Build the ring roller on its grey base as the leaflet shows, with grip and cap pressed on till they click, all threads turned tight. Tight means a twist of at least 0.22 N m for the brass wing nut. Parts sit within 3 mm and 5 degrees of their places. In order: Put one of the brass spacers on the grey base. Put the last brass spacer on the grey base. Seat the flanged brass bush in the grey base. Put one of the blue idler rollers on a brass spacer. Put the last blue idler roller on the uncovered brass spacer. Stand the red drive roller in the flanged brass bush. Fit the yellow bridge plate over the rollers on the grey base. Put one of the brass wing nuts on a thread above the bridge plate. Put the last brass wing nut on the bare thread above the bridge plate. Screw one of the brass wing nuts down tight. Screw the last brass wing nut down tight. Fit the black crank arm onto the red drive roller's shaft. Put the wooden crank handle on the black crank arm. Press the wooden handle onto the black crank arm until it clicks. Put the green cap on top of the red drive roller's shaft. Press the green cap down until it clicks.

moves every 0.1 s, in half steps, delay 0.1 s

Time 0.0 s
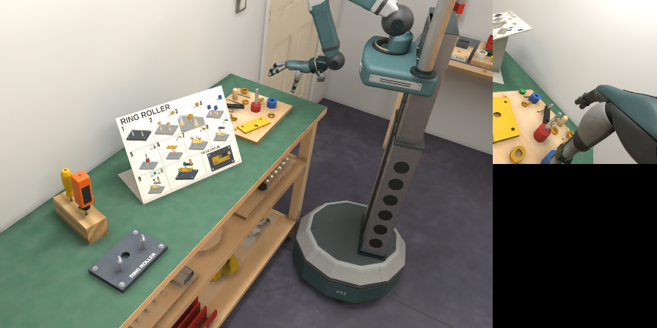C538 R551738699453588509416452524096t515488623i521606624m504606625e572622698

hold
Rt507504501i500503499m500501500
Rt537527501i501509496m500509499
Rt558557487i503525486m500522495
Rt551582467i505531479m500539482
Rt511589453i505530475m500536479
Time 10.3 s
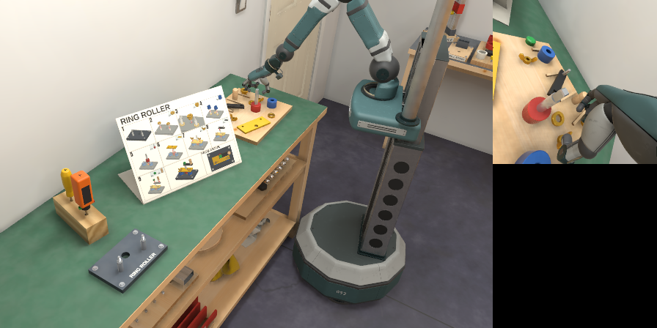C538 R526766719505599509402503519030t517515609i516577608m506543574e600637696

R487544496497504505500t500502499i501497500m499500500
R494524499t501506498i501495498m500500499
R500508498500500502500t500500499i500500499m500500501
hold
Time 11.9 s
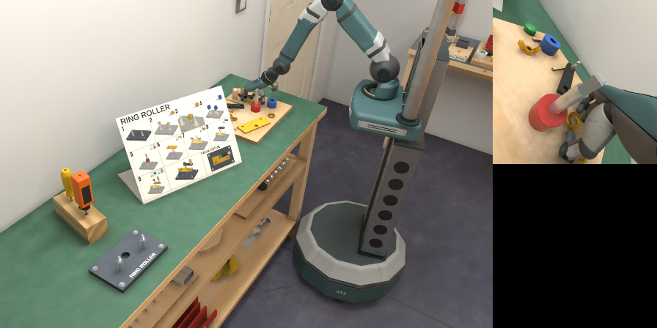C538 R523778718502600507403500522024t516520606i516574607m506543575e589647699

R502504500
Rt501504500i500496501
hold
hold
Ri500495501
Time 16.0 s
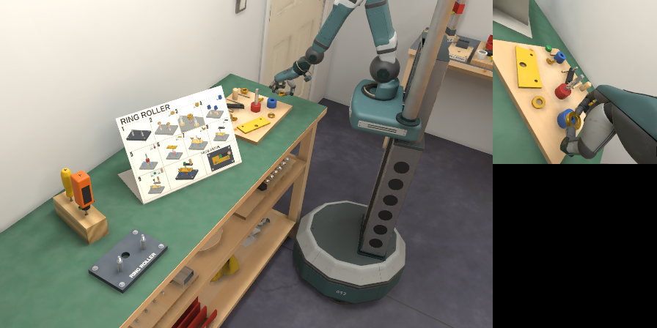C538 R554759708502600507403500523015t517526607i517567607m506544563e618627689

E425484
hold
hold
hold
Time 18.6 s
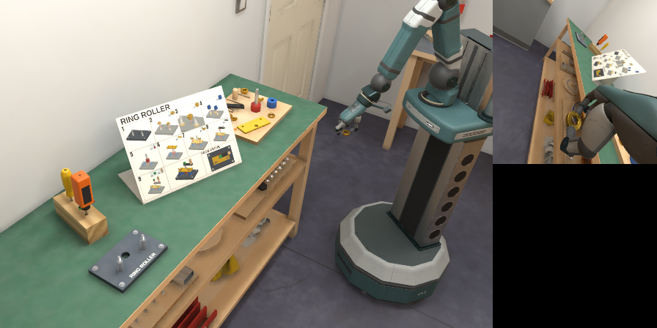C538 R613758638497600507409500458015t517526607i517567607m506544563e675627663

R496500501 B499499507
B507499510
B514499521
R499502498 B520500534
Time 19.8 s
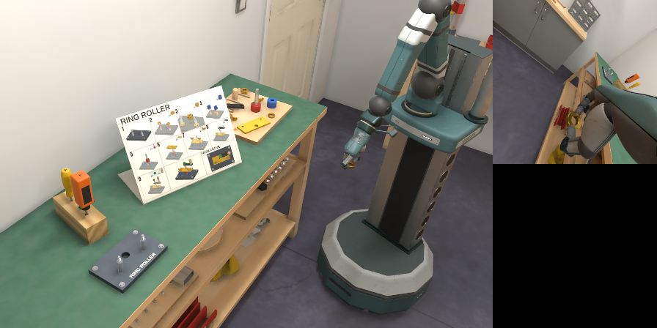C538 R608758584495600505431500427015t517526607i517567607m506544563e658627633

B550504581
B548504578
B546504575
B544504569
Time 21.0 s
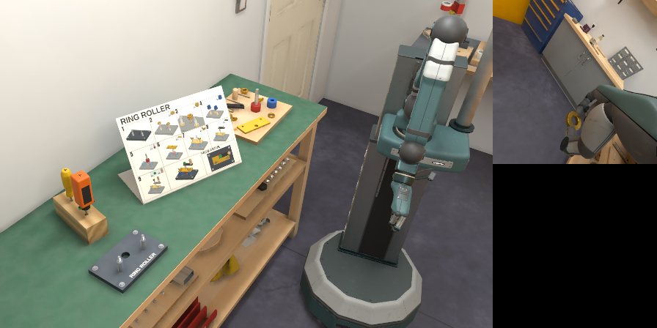C538 R630759516493600502473501404014t517526607i517567607m506544563e652627580

hold
hold
hold
B501500498
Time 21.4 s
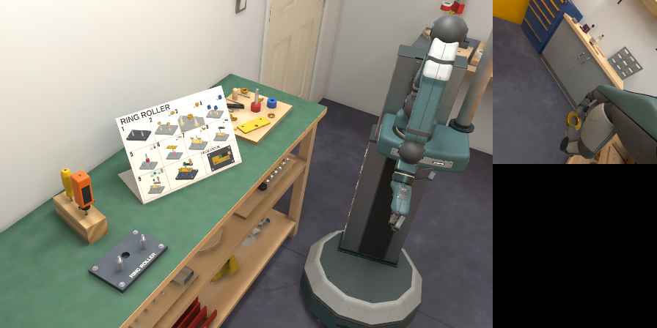C538 R630759517493600502473500404014t517526607i517567607m506544563e652627580

B505500492
B511500481
B519499469
B525499457
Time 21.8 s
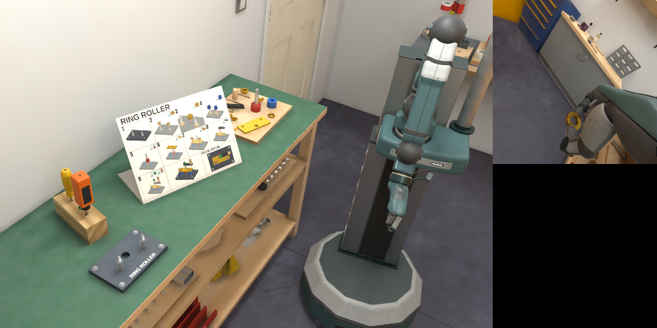C538 R626758515493600502470500405015t517526607i517567607m506544563e651627579

R497500498 B531498448
R497500501500500500500 B536498440
B540497434
B544497428
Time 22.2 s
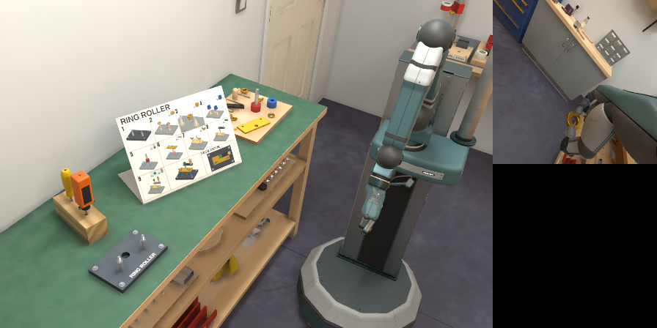C538 R604758510493600504455500410015t517526607i517567607m506544563e639627570

B547496424
R498500499 B549496421
B549496420
B550496420
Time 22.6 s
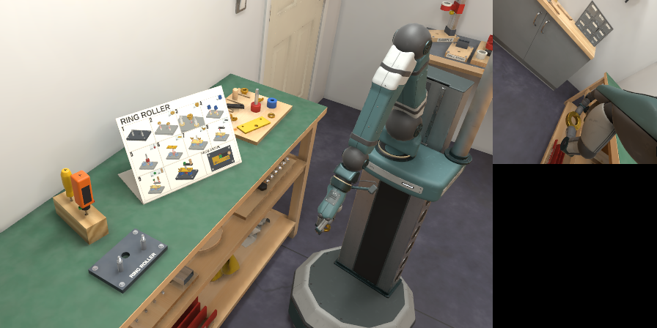C538 R571758509494600505436500423015t517526607i517567607m506544563e620627559

B549496422
B547496427
B544496432
B540497438
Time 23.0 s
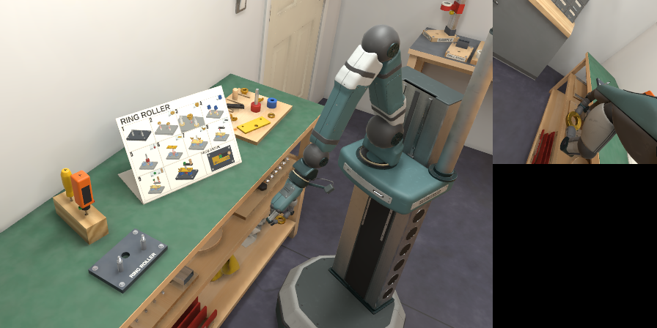C538 R538759516496600506420500440015t517526607i517567607m506544563e597627553

B535497446
B530498454
B524498465
B518498474
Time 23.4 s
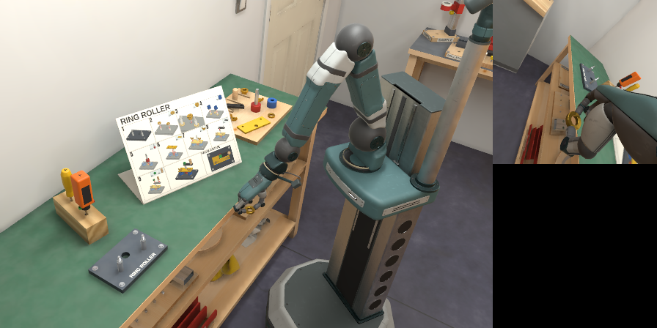C538 R516759525497600507411500454015t517526607i517567607m506544563e580627552

R502498499 B511499484
B504499493
hold
hold
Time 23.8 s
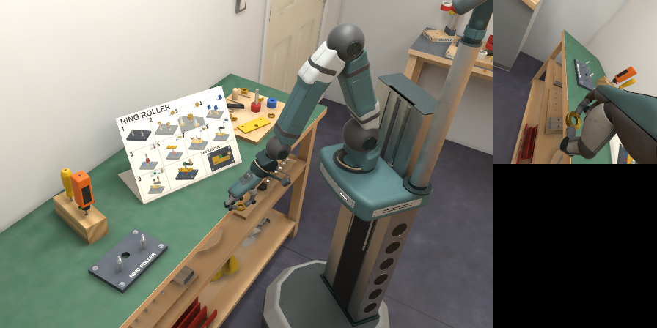C538 R511758527497600507410500457015t517526607i517567607m506544563e574627552

R500500500
hold
hold
hold
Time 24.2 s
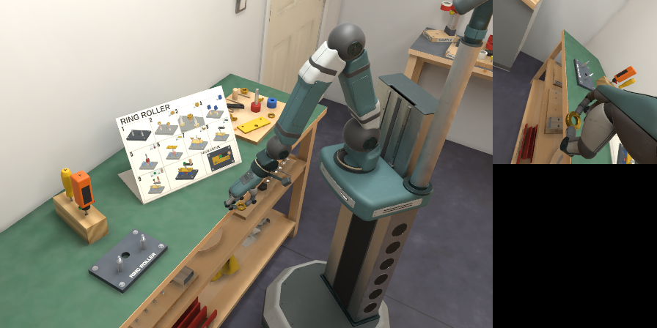C538 R511758527497600507409500458015t517526607i517567607m506544563e574627552

hold
R492488496 B500500500
R480476492
R455480483
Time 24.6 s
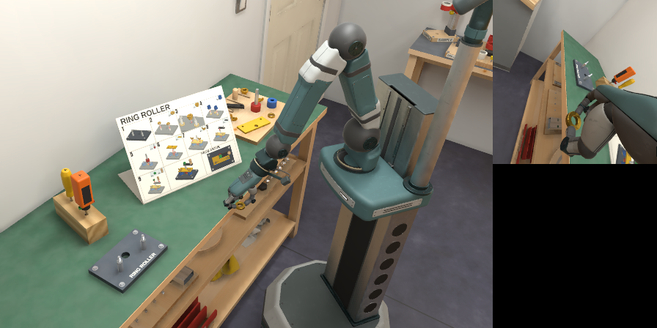C538 R510757527497600507409500458015t517526607i517567607m506544563e575626552

R426490471
R404500461500498500500t501508496i501493498m500501500
R392506457
R389508456
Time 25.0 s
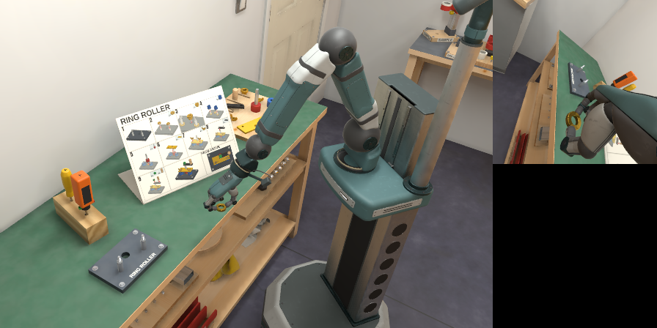C538 R493755520497600507410501457015t517526607i517567608m506545563e568629550

R387508454
R387508454
R389510454
R388510452501498502500
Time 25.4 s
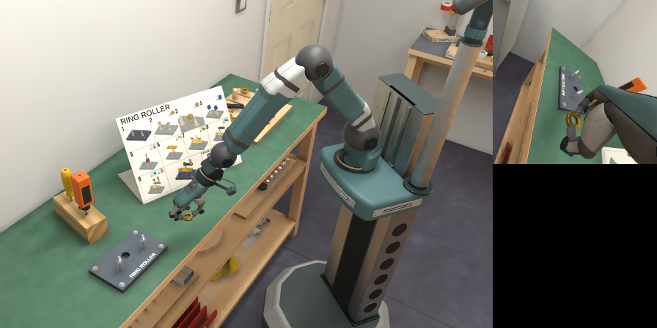C538 R468757510498600507410501457015t517526606i517567608m506545563e553639544

R389510454
R401512458
R415514464499500503500
R442516475
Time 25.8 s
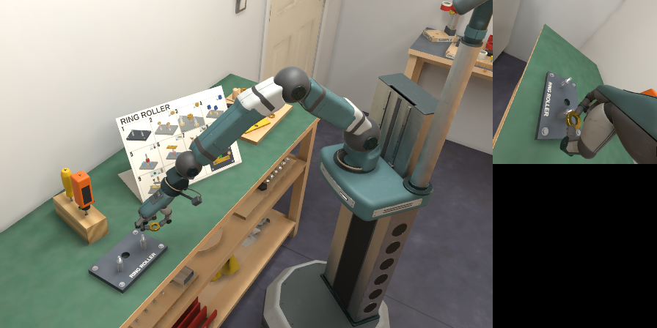C538 R446760501498600507410501456015t517526606i517567608m506545563e540654539

R468518485
R487512494
hold
R500500500
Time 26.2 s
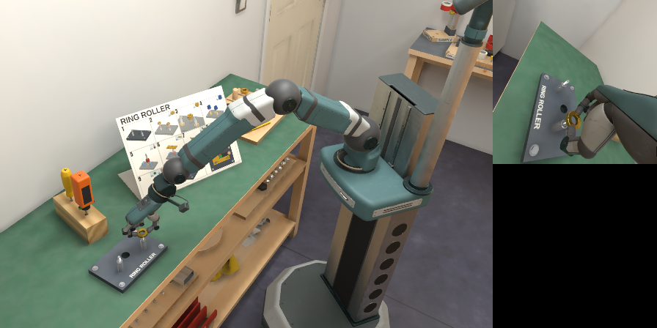C538 R439763498497600507410501456015t517526606i517567608m506545563e535662537

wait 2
R500504500
R502510499
R502518499
R500522500
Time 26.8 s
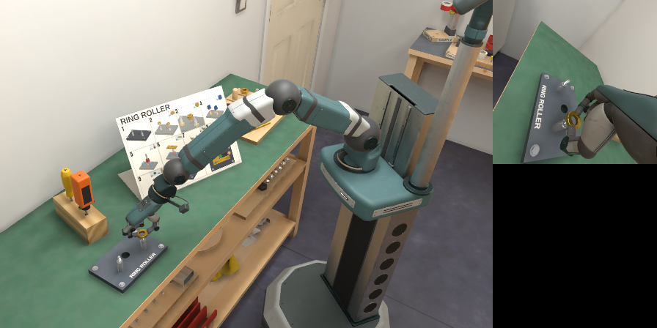C538 R439764498497600507410500456015t517526606i517567608m506545563e534663537

R500518500
R501514502
R501512502
R500510500500502500500
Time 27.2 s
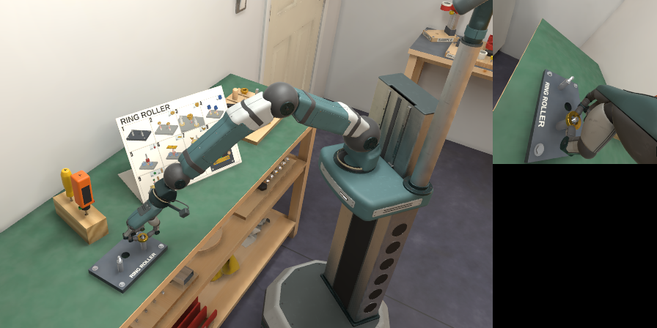C538 R440768498497600507410500456015t517526606i517567608m506545563e533665536

R500510500493510498500
R500512500486520496500
R501512502484524495500
R501512502483524493500
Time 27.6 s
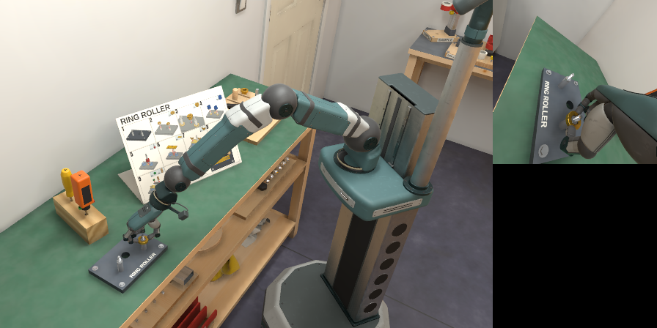C538 R440770498499600502407500463015t517526606i517567608m506545563e532666536

R501514502481526493500
R499514503480528496500
R501516502480528498500t500507497i502491497
R501518502480526498500
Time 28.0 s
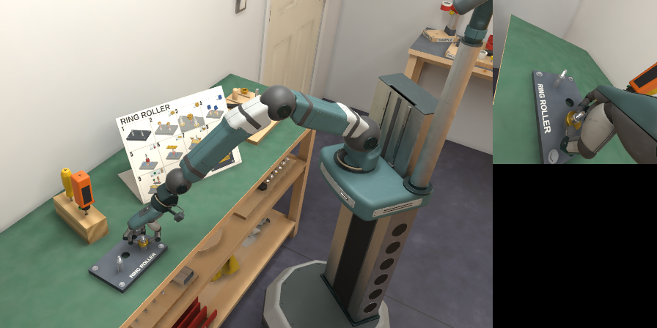C538 R440773498502599488402500482015t517526606i517567608m506545563e532667537

R501520502487518498500
R501518502491510499500
R500514500496506499500
R500510500
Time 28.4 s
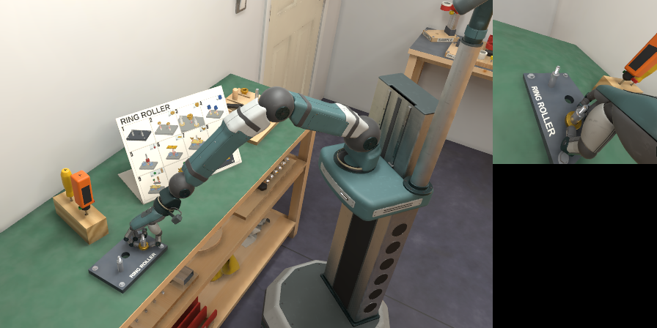C538 R440777497501597477400500496014t517526606i518566608m506545563e531669537

R500506500
hold
hold
Rt500504499i500496499
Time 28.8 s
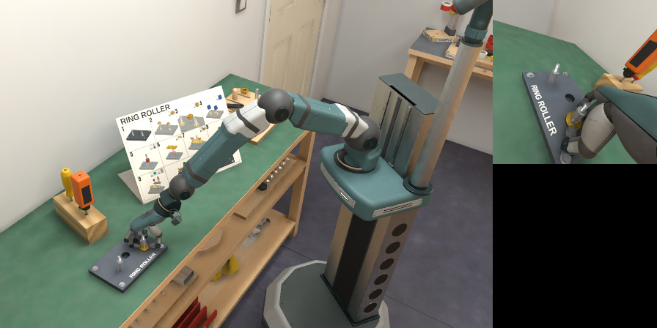C538 R440778497501597476400500497014t517526606i518566608m506545563e530670537

Rt499500500i500499500
Rt500498500i500502500
Rt500495501i500504500
Rt499493500i499506499m500499503
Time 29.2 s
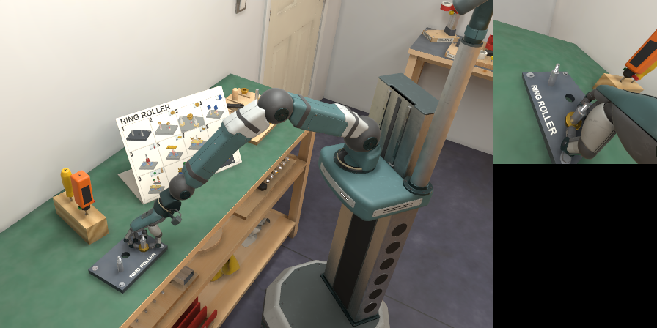C538 R440778497501597476400500497015t517526607i518568608m506545563e530670537

Ri499506499m500499506
Rt499495499i499503499
Rm500500506
Ri500499500m500500505
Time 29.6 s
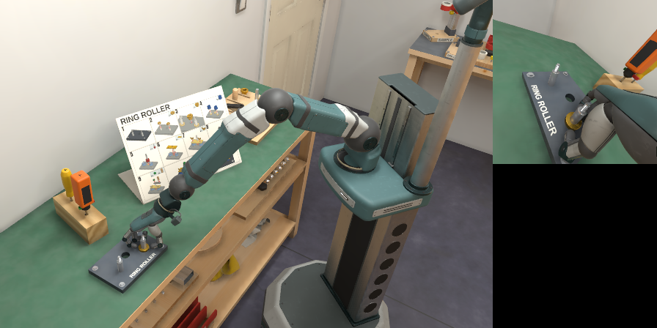C538 R440778497501597476400500497024t516519606i517574607m506544568e530670537

Rt502499500m500499505
R502492506i500501501
R504478511
R515464533500504500500t500501500
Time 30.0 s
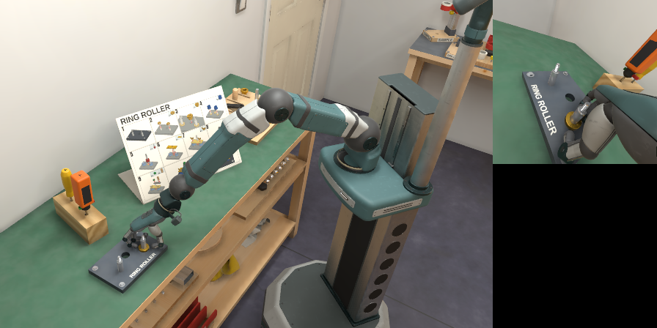C538 R440778498501597476400500497025t517518606i517573607m506543574e530669537

R530456562500506500500
R544456587502510499500
R556458604502512499500t499501500
R564460608504512499500
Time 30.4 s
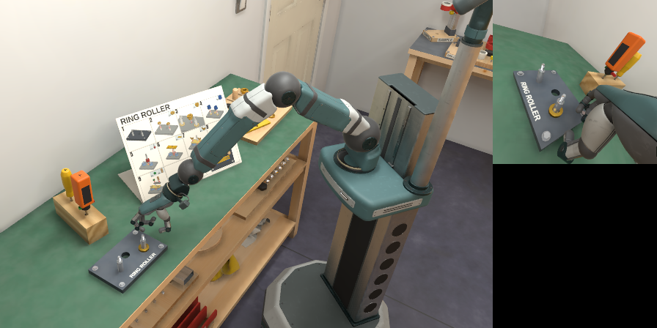C538 R446769510500597476400500502025t517519606i517574608m506543574e536657543

R570460608504512499500
R572460607504514499500
R575462608504516499500
R573464611504516499500
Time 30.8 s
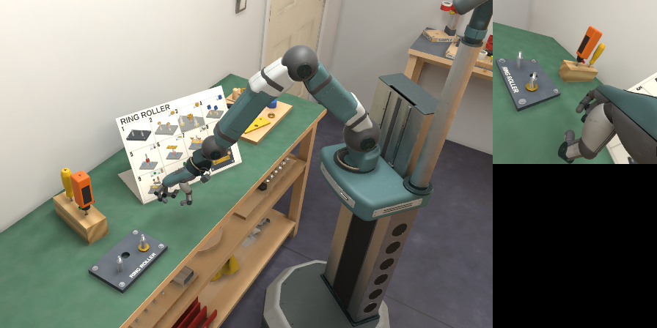C538 R461761533497598478401500512024t517519606i517574608m506543574e547642553

R571466612504518499500
R571468612503520497500
R572470614503522497500
R574472613503522497500
